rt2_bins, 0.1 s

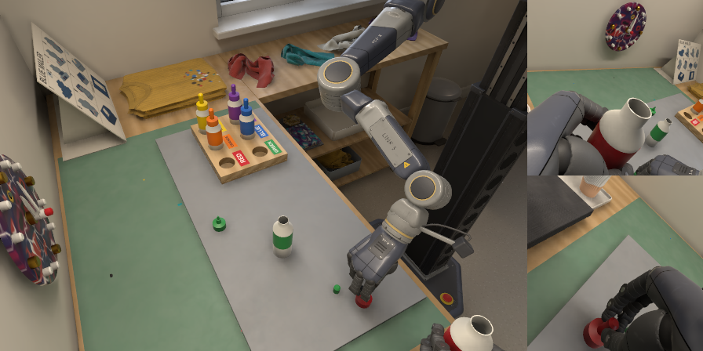R 472 211 53, 6 3 -100, 98 18 6, 1, tips 15 40 123, 23 59 125, 5 52 123, -10 43 56, -22 42 51. L 523 374 260, -30 -82 -50, -94 34 0, 18, tips 15 -27 124, 23 -58 124, 6 -63 124, -10 -43 56, -22 -42 51. Base. Camera 804 423 731, -31 -63 -71, -89 45 -1

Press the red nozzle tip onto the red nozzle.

0 128 128 128 128 128 128 253 128 124 129 129 132 129 128 130 128 128 128 128 128 128 128 128 128 128 128 128 128 246 128 128 128 128 128 128 128 128 128 128 128 128 128 128 128 128 128 128
